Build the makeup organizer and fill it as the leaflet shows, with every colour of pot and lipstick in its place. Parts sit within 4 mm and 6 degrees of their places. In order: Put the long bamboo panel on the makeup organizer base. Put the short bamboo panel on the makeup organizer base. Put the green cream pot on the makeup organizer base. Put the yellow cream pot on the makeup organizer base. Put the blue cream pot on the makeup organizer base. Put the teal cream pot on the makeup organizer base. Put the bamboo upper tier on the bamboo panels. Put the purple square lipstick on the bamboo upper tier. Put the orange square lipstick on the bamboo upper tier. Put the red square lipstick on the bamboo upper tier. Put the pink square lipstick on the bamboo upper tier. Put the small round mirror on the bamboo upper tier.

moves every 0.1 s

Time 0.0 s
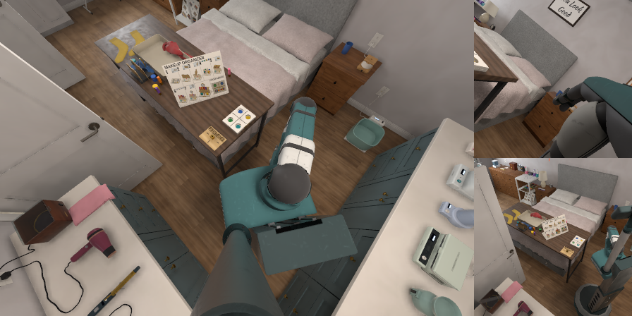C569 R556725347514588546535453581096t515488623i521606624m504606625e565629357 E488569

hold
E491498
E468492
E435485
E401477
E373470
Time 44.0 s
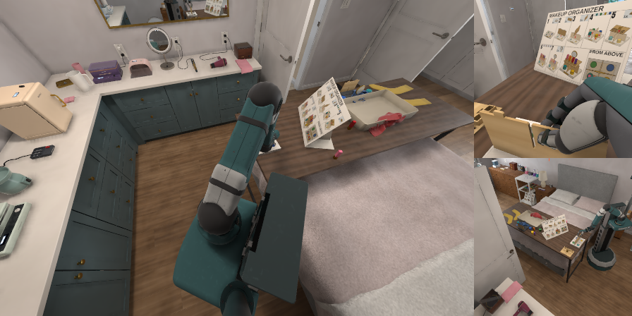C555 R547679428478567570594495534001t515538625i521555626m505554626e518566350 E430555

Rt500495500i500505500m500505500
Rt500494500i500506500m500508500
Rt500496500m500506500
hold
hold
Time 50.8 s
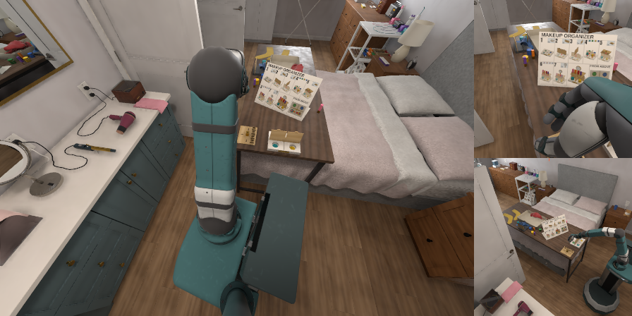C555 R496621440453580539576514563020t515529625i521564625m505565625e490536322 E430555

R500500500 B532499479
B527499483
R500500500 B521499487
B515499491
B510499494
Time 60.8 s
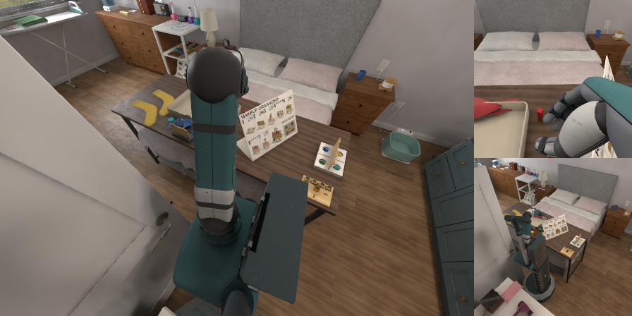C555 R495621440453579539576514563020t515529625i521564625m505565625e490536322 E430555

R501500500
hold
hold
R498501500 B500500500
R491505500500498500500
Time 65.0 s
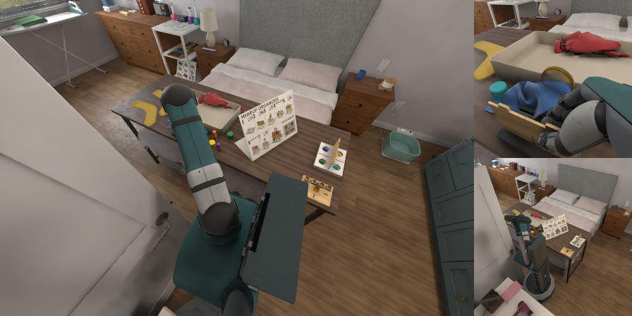C555 R411681439436576514537514592006t515537625i521558626m505558626e457570354 E430555

Rt500505500i500494500m500494500
Rt500506500i500494500m500494500
Rt500504499i500498499m500499499
R500501500t501508497i499496498m500499498
Rt501510495i499496497m500498497
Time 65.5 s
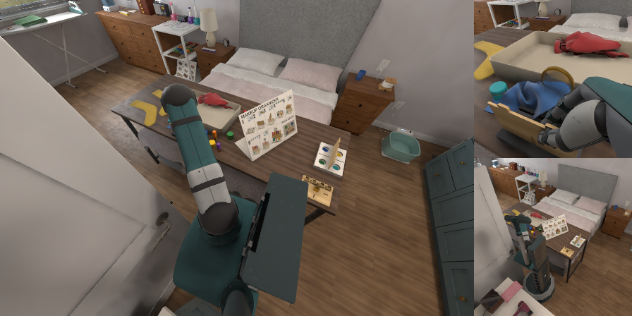C555 R411681439436576514537514592001t515539625i521555626m504556625e457570354 E430555

Rt501510496i499494497m500495498
Ri500493498
hold
hold
hold
R500491499
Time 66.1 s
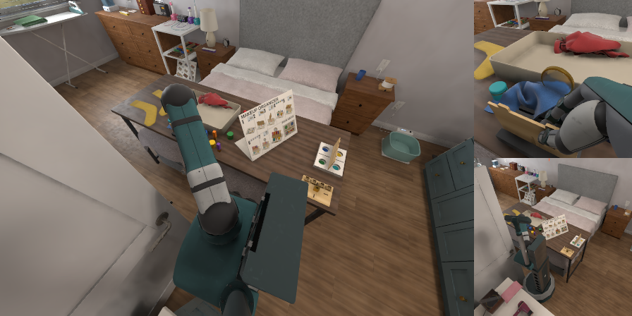C555 R411681439436576514537514592000t515539624i522554626m504554625e457570354 E430555

R500481499
R499471500
R501465500
R510458497500501500500
R521454494500503500500
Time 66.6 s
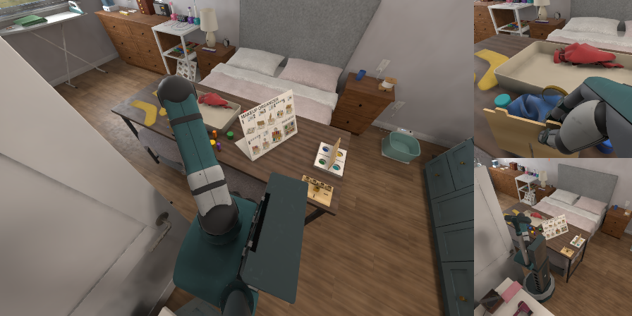C555 R413667438437576515538514592000t515539624i522554626m504554625e460560348 E430555

R533457491500505500500
R541464490500506500500
R544469490499507500500
R542472490499507500500
R534478492500506500500
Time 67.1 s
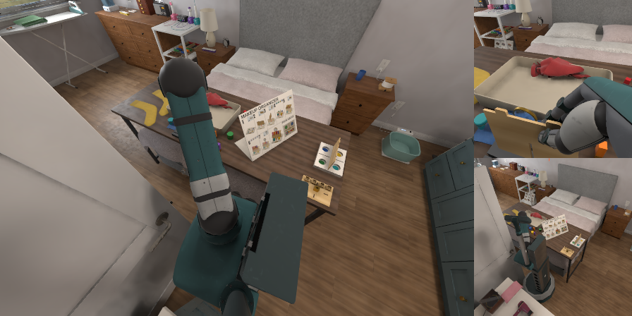C555 R430649434438576521546514588000t515539624i522554626m504554625e471545335 E430555

R524485495500504500500
R512493498
hold
hold
hold
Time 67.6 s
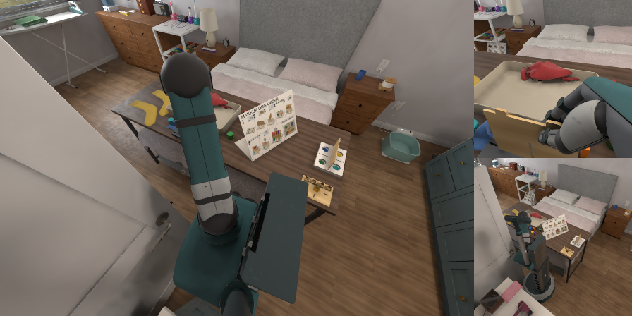C555 R438644432439576524550514585000t515539624i522554626m504554625e474542332 E430555

R503497490503499499500
R507493480506498499500
R510490468508497498500
R511490463510497498500
R509492468509497498500
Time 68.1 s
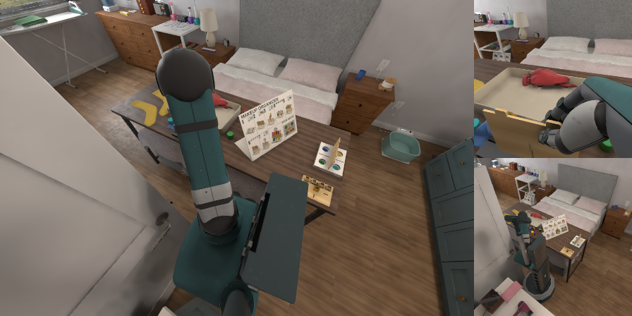C555 R442640421440574530547503588000t515539624i522554626m504554625e477536323 E430555

R506494477506498498500
R502497488503499499500
hold
R499500500
hold
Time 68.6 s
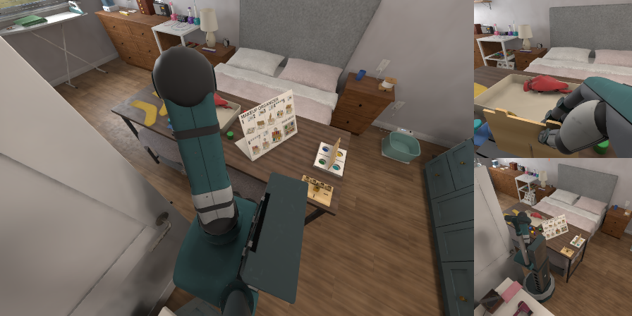C555 R444639415440573533546497589000t515539624i522554626m504554625e478534318 E430555

B499500500
B491500496
B477500490
B462501482
B450501477
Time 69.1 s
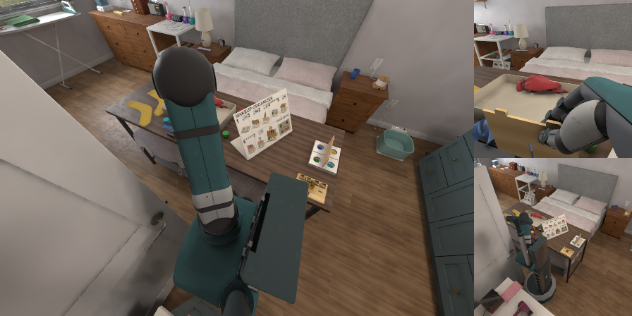C555 R444639415441573533546497589000t515539624i522554626m504554625e478534318 E430555

B443501475
B443501476
B449501476
B460501481
B475500489
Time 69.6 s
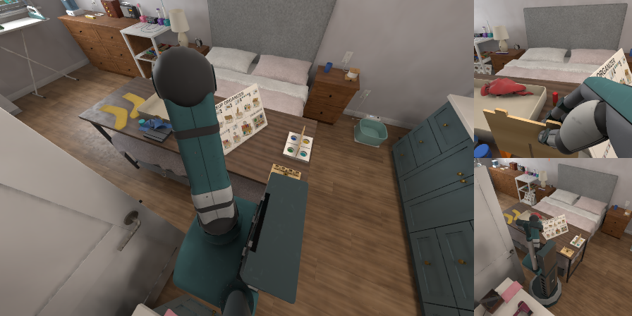C555 R444639415440573533546497589000t515539624i522554626m504554625e477534319 E430555

hold
B495500501
B491500502
Rt500509498i499493497m500497499 B484500502
B477500503
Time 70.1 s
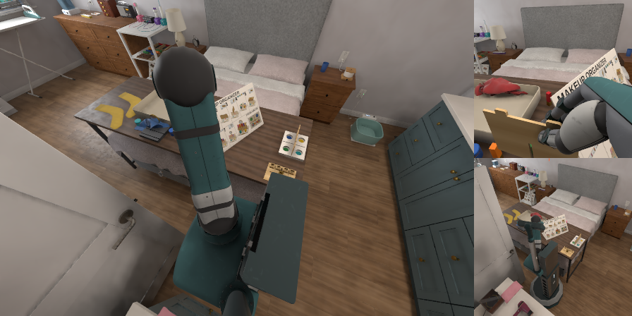C555 R444639415440573533546497589000t515539624i522554626m504554625e478534318 E430555

B471500505
B465500506
B460500507
B455500507
B450500509
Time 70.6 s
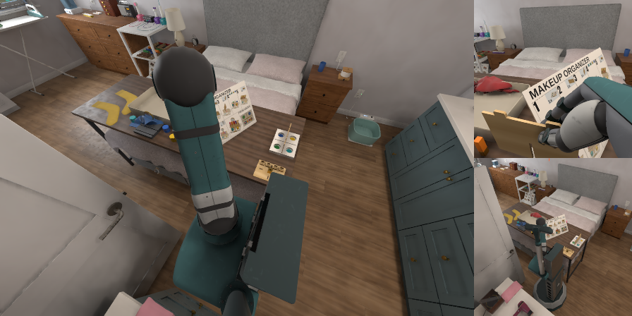C555 R444639415440573533546497589000t515539625i521553625m504555626e478534318 E430555

B445500509
B440499510
B436499511
B433499510
B430500509
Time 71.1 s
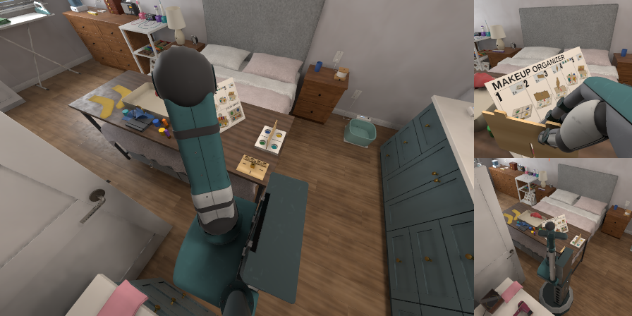C555 R444639415441573533546497589000t515539625i521553625m504555626e478534318 E430555

B428499511
B426499513
B424499512
B423499510
B422499512
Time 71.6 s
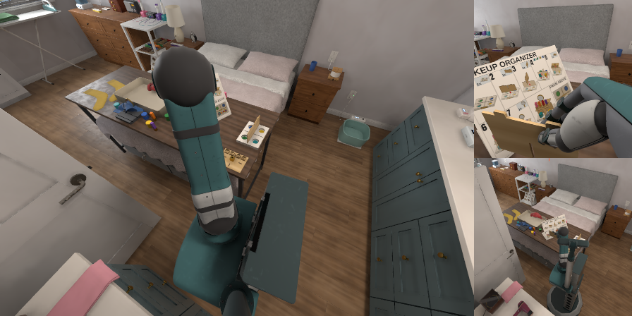C555 R444639415440573533546497589000t515539625i521553625m504555626e478534318 E430555

B423499512
B423499512
B424499511
B425499511
B427499511
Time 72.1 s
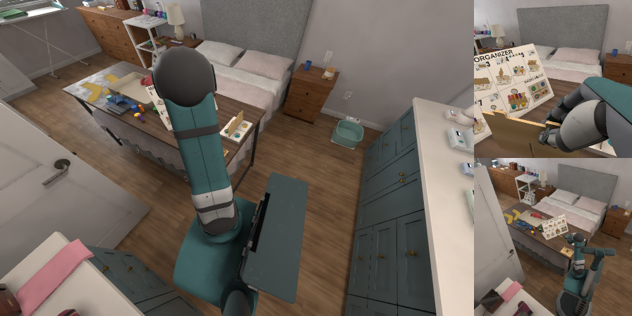C555 R444639415440573533546497589000t515539625i521553625m504555626e478534318 E430555

Rt502510497i499494498 B430499511
B433499510
B437500509
B441500508
B445500509
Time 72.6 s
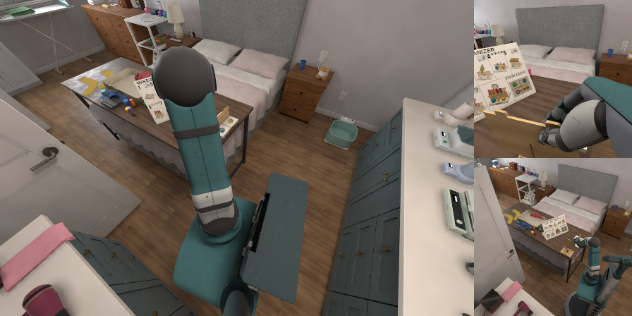C555 R444639415440573533546497589000t515539625i521554626m504555626e477534319 E430555

B449500510
B454500508
B460500507
B465500506
B471500505
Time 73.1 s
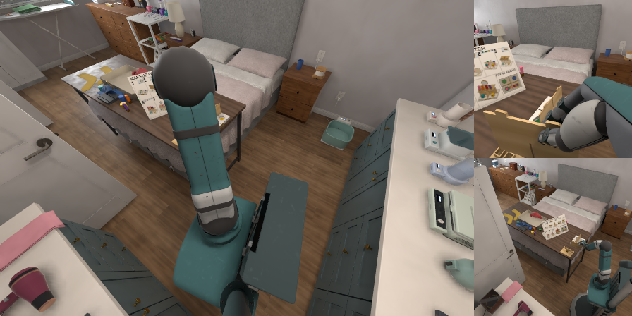C555 R444639415440573533546497589000t515539625i521554626m504555626e478534318 E430555

B477500504
B483500503
B489500502
hold
hold
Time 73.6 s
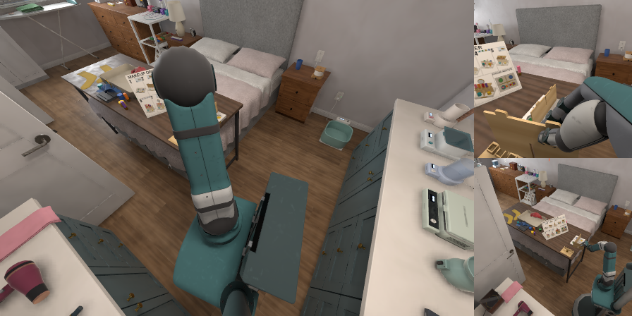C555 R444639415440573533546497589000t515539625i521554626m504555626e477534318 E430555

hold
hold
hold
hold
hold
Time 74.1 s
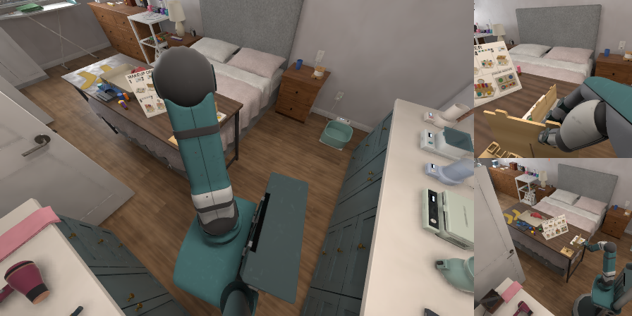C555 R444639415440573533546497589000t515539625i521554626m504555626e478534318 E430555

R501501509500501500500
R503503520
R505506533500503500500
R507508542499503500500
R508508547499504500500
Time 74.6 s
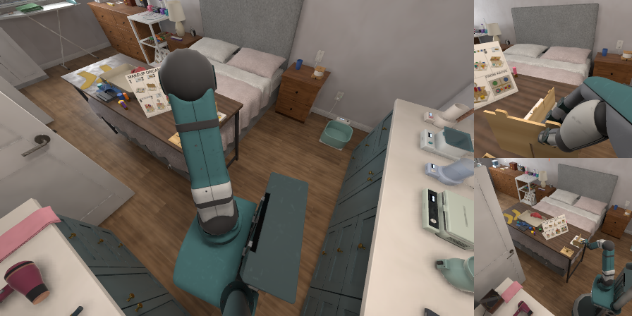C555 R446641427442574534548498587000t515539625i521554626m504555626e477538327 E430555

R508507550500503500500
R509508551500503500500
R509508551500503500500
R509508550500503500500
R510508550501503500500
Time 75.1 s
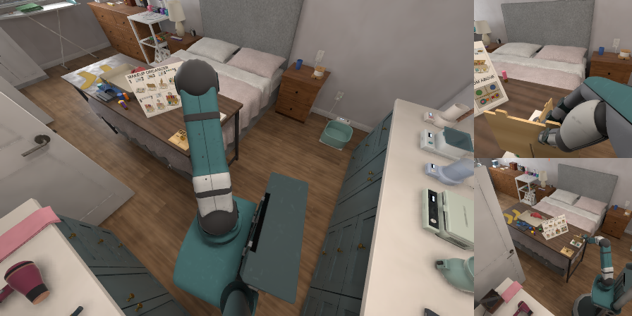C555 R448645450443574536552499585000t515539625i521554626m504555626e476550344 E430555

R510508550500503500500
R510508550500503500500
R509508548
R508508543501502501500
R506510529501502501500
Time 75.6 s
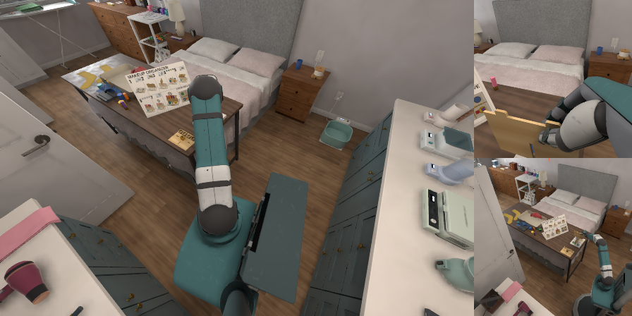C555 R452650478445574538556499583000t515539625i521554626m504555626e477567358 E430555

R505512515
R503508506
hold
Rt500509497m500496498
R501500499500500500500
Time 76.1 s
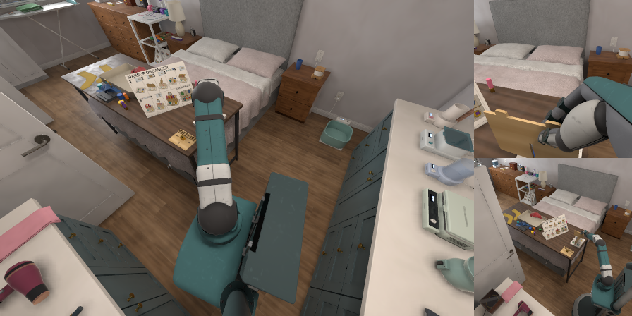C555 R453653482445574539557499582000t515539625i521554626m504555626e477572361 E430555

hold
hold
R499500501
R498501501
R497502501
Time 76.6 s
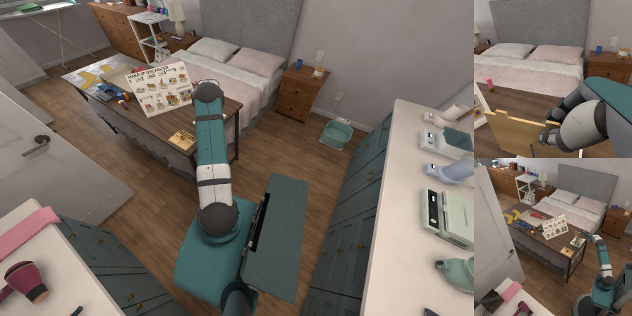C555 R453654482445574539557499582000t515539625i521554626m504554626e477572361 E430555

R498503501
R499504501
R499506500
R500510500
R500514499
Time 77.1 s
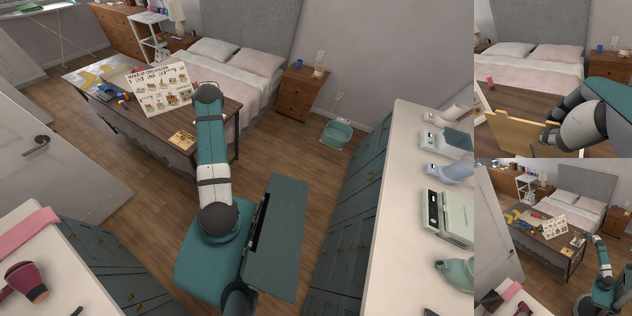C555 R453657482445574539557499582000t515539625i521554626m504554626e476574362 E430555

R501517499
R501519499
R501517500
R501514499
R500507499
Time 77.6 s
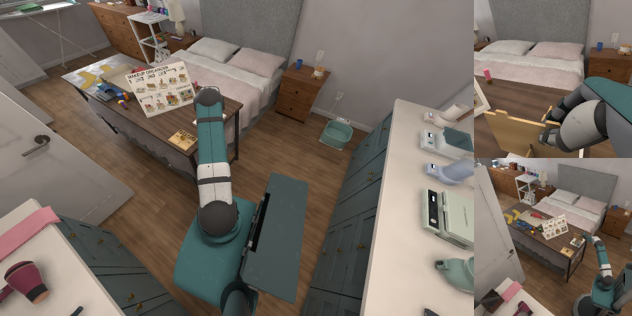C555 R453665482445574539557499582000t515539625i521554626m504554626e476579364 E430555

hold
R500500500
hold
hold
R500502500
R500505500
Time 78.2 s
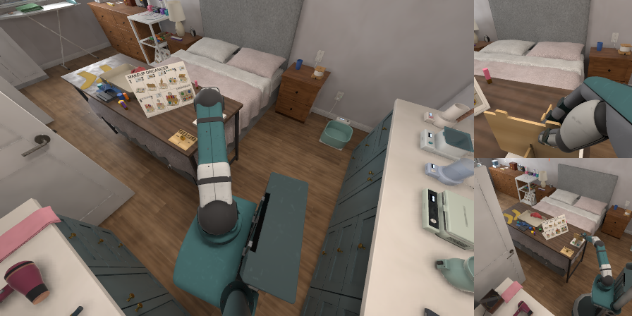C555 R453666482445574539557499582000t515539625i521554626m504554626e476579365 E430555

R500507500
R500506499
R500503499
hold
hold
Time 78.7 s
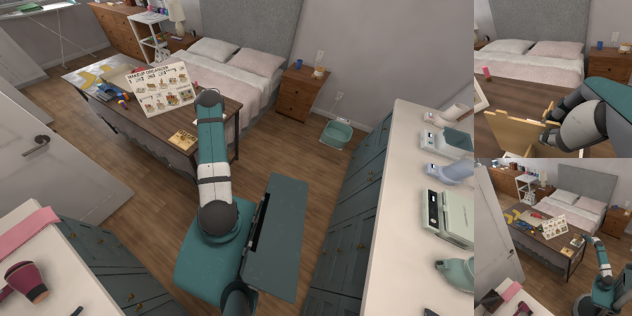C555 R453668482445574539557499582000t515539625i521554626m504554626e476581365 E430555

R499500500501500500500
R499501500
R500506500
R500510500
R500513500
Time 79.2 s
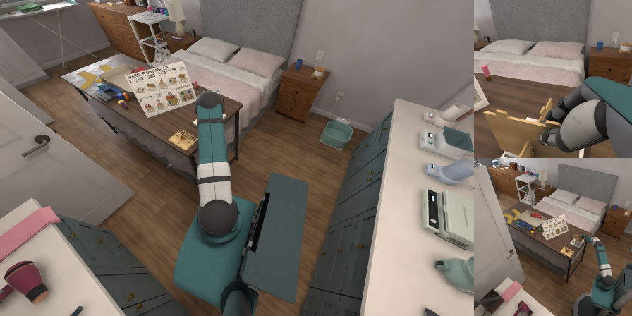C555 R453671482445573539557499582000t515539625i521554626m504554626e476582366 E430555

R500512499
R502509498
R503507498
R503505499
R501504500
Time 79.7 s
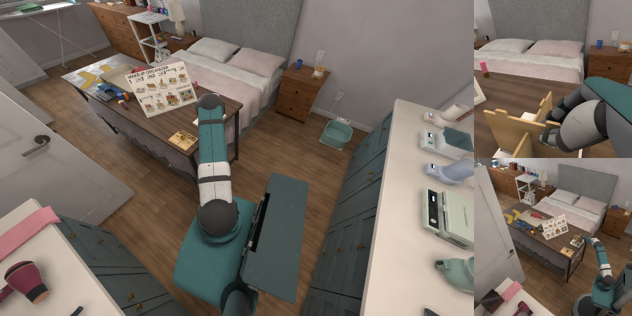C555 R454675482445574540557498582000t515539625i521554626m504554626e476585367 E430555

hold
hold
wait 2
R499500500
R499501499500500501500
R500502499
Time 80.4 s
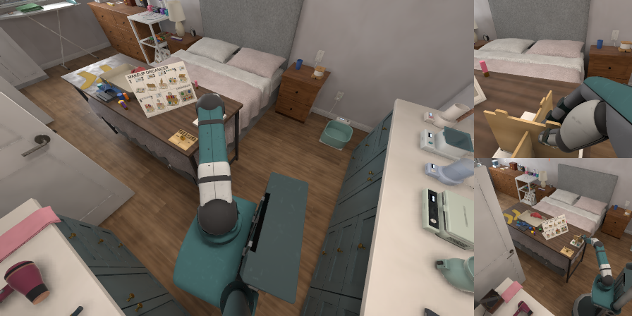C555 R454676482445573540557499582000t515539625i521554626m504554626e476585367 E430555

R500504500
R500505500500500500500
R500505500
R500505500
R500506500
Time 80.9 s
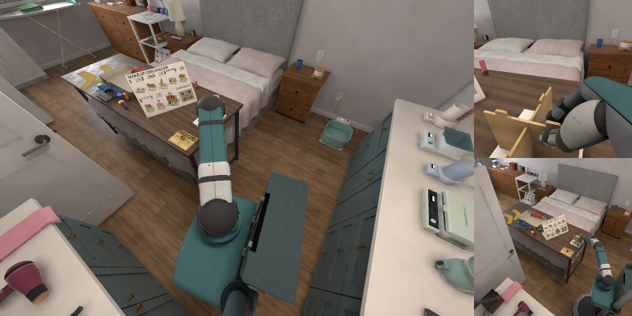C555 R454678482445573540557499582000t515539625i521554626m504554626e476587368 E430555

R500506499
R501504499
R501502499
hold
hold
hold
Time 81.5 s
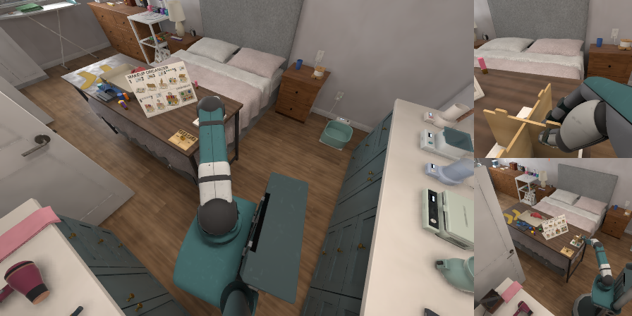C555 R454680481445573540558499582001t515539625i521554626m504555626e476588368 E430555

Rt501507498i500495498m500497499
Rt500502499i500498499m500499499
Rt500499500i500501500m500501500
Rt500497500i500503500m500503500
Rt500495500i500505500m500505500
Rt500492500i500508500m500507500
Rt500495500i500505500m500505500
Rm500502500
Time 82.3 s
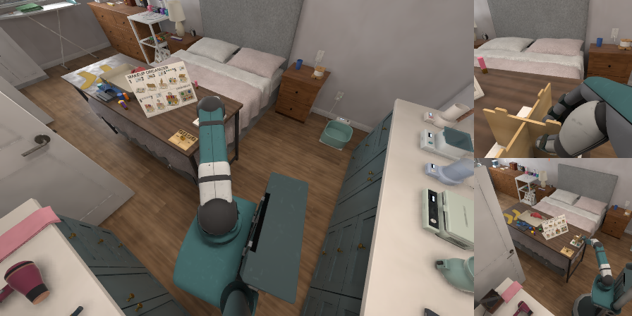C555 R454680481445573540558499582015t515531625i521562626m504562626e476588368 E430555

hold
Rt500501500
R500498500
R500490500
R500480499t500495500i500504500m500505500
R498470495500498498500t500483500i500516500m500516500
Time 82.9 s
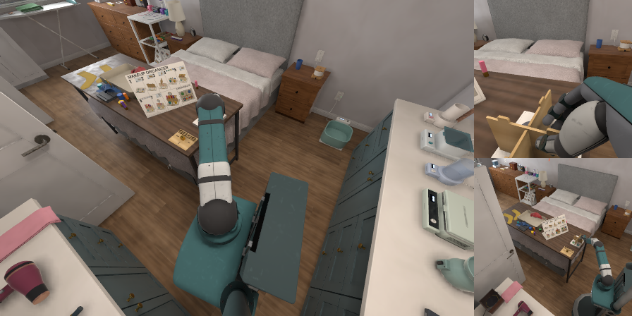C555 R454676481445573540558499582015t515532625i521562626m504562626e476585367 E430555

R496468489499496495500t500479500i500521500m500520500
R492478480498492491500m500517500
R488492471498489488500t500491499
R486500467497487486500
R486501467497487486500
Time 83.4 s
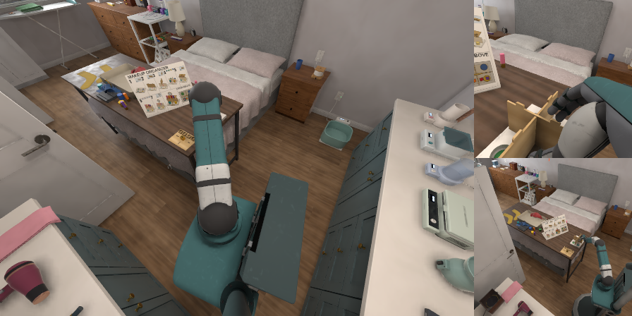C555 R450668468454584529542492591057t515511624i521583626m504584626e475572361 E430555

R486502467498486486500
R486502467498486487500
R486502467498486487500
R486501468498486487500
R486501468498486488500
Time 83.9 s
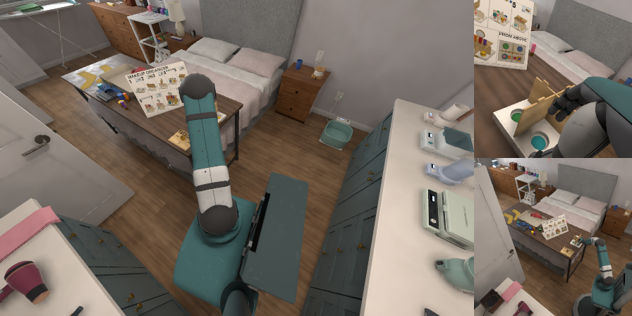C555 R444669451469594517515487598058t515511624i521583626m504584626e472562354 E430555

R486502468498485488500
R486502468498485488500
R486501468498485488500
R486501468498485488500
R486502469499484489500
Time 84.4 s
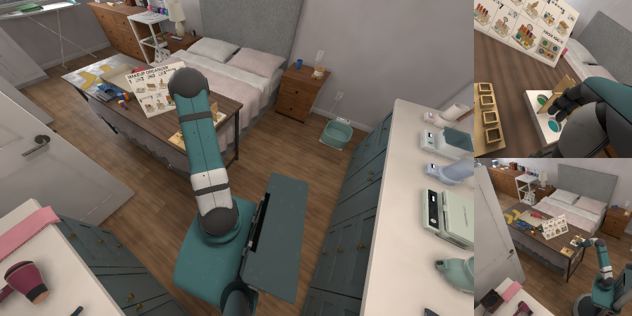C555 R438670434487599509486489598058t515511624i521583626m504584626e469555347 E430555

R486502469499484489500
R487502469499484489500
R487502469499484490500
R487502470499484490500
R487502471499485491500
